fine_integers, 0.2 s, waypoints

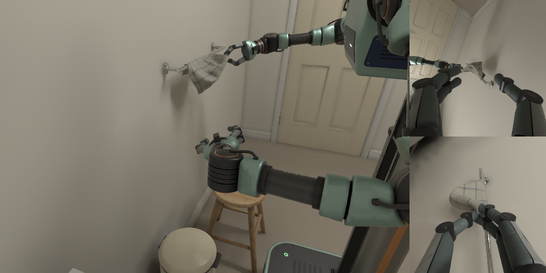R 543 -337 1090, 69 69 -22, 33 -2 94, 0, tips 0 -7 146, 12 3 148, -12 -1 146. L 415 167 967, 34 -92 -21, 86 39 -34, 60, tips 0 39 145, 12 -38 146, -12 -38 146. Camera 230 792 1311, 30 -83 -47, -94 -35 1
54279,-33748,108986,11041,19332,17105,0,0,-678,14610,1151,319,14754,-1152,-78,14610,41482,16678,96681,8099,17499,-11019,5977,0,3896,14534,1151,-3792,14640,-1152,-3791,14641

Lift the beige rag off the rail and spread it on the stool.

52243,-31353,109779,8701,20162,16897,47,0,401,14082,1151,-623,14282,-1151,-657,14339,41497,16703,96677,8097,17501,-11017,6068,0,3956,14541,1152,-3830,14644,-1152,-3829,14644
